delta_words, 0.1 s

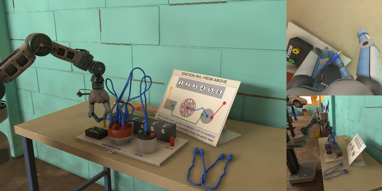R -227 492 1335, 2 100 -3, 71 0 71, 10, tips 0 -13 156, 98 0 155, 0 16 157, -102 0 154. Base. Camera 529, -1 27 96, 100 2 0

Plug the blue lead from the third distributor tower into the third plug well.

R right 1 down 3 near 2 close 10t500516491i500500500m500472482r502500501 B500500500
